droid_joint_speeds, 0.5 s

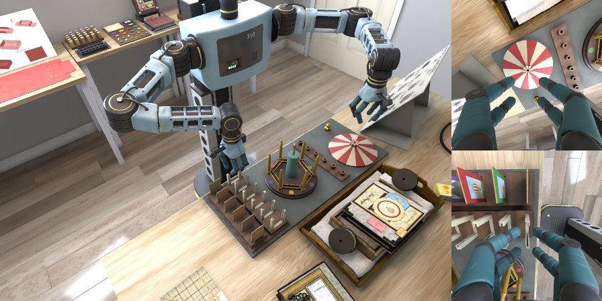R joints 81 66 -97 130 -103 81 63, 355 -212 113, 0 0 -100, -100 -5 0, 18, tips 19 -17 131, 19 17 131, -19 17 131, -19 -17 131. L joints 84 56 -84 98 -93 92 -72, 495 269 187, 0 0 -100, -40 -92 0, 36, tips 19 26 131, 19 -26 131, -19 -26 131, -19 26 131. Torso joints 685. Base. Camera 932 -556 870, -62 34 -71, 54 84 -7

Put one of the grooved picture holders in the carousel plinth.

[-0.05, -0.01, -0.03, -0.02, -0.07, -0.05, 0.00, 0.84, 0.000, 0.000, 0.000, 0.000, 0.000, 0.000, 0.000, 0.000, 0.000, 0.000, 0.000, 0.000, 0.00, 0.00, 0.00, 0.00, 0.00, 0.00, 0.00, 0.68, 0.000, 0.000, 0.000, 0.000, 0.000, 0.000, 0.000, 0.000, 0.000, 0.000, 0.000, 0.000, 0.000, 0.000, 0.000, 0.000]
